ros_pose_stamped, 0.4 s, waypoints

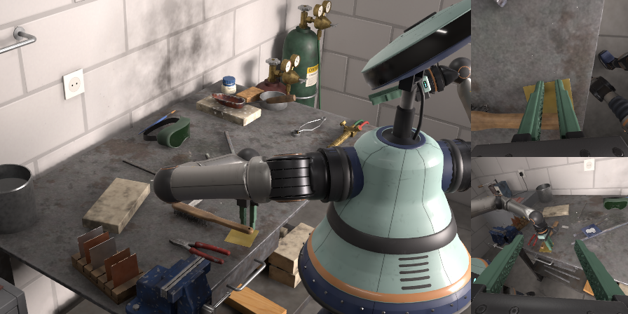R 389 -91 398, 17 91 -38, 90 -30 -32, 80. L 398 232 14, 8 -6 -100, -60 -80 0, 16. Camera -1057 577 1107, 85 -18 -50, -18 -98 3
right_pose: {position: {x: 0.3893, y: -0.0910, z: 0.3977}, orientation: {x: -0.723, y: -0.411, z: -0.359, w: 0.424}}
right_gripper: {position: 0.0800}
left_pose: {position: {x: 0.3981, y: 0.2321, z: 0.0138}, orientation: {x: 0.948, y: -0.315, z: 0.046, w: 0.014}}
left_gripper: {position: 0.0165}

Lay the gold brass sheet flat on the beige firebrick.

right_pose: {position: {x: 0.3896, y: -0.0907, z: 0.3979}, orientation: {x: -0.723, y: -0.411, z: -0.359, w: 0.424}}
left_pose: {position: {x: 0.4221, y: 0.1955, z: 0.0140}, orientation: {x: 0.952, y: -0.287, z: 0.103, w: 0.028}}
